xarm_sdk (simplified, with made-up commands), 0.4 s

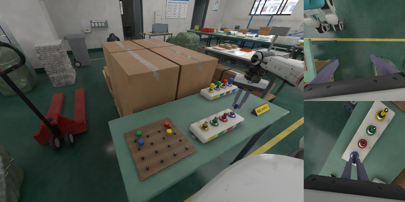R 293 -745 115, 0 0 -100, 97 25 0, 17. L 417 342 281, 0 0 -100, 0 100 0, 128. Base. Camera 142 -50 528, 66 -46 -59, -58 -82 0
right.set_servo_cartesian([292.7, -745.1, 115.1, -180.0, 0.0, 104.6])
right.set_gripper_position(111)
left.set_servo_cartesian([417.4, 341.6, 280.7, -179.9, 0.0, -180.0])
left.set_gripper_position(850)
base.move(0.0, 0.0, 0.0)

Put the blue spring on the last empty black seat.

right.set_servo_cartesian([293.1, -744.6, 108.6, -180.0, -0.1, 104.6])
right.set_gripper_position(72)
left.set_servo_cartesian([417.2, 341.9, 280.5, -179.9, 0.0, -180.0])
